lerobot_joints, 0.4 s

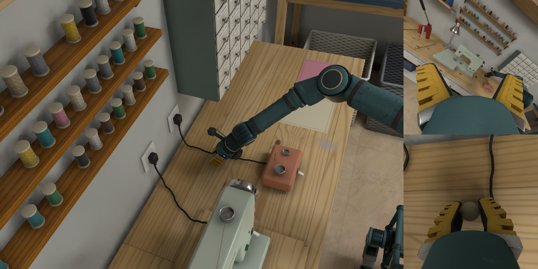R joints -55 -71 -119 71 72 -25 54, 15 -863 40, 7 -56 -82, -99 -12 0, 27. L joints 7 7 1 131 78 68 66, 432 68 506, 21 -98 -7, -88 -22 41, 87. Torso joints 192. Camera 839 -479 1172, -60 -31 -74, -39 92 -7
{"right_j1.pos": -55.3, "right_j2.pos": -71.5, "right_j3.pos": -119.3, "right_j4.pos": 71.3, "right_j5.pos": 72.3, "right_j6.pos": -24.8, "right_j7.pos": 53.9, "right_grip.pos": 31, "left_j1.pos": 6.9, "left_j2.pos": 6.8, "left_j3.pos": 0.8, "left_j4.pos": 131.2, "left_j5.pos": 78.5, "left_j6.pos": 68.1, "left_j7.pos": 65.7, "left_grip.pos": 100, "t1.pos": 192.1}

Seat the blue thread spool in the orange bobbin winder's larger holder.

{"right_j1.pos": -52.8, "right_j2.pos": -68.4, "right_j3.pos": -117.9, "right_j4.pos": 76.3, "right_j5.pos": 71.5, "right_j6.pos": -26.5, "right_j7.pos": 56.5, "right_grip.pos": 24, "left_j1.pos": 6.9, "left_j2.pos": 6.8, "left_j3.pos": 0.8, "left_j4.pos": 131.2, "left_j5.pos": 78.4, "left_j6.pos": 68.2, "left_j7.pos": 65.7, "left_grip.pos": 100, "t1.pos": 192.1}
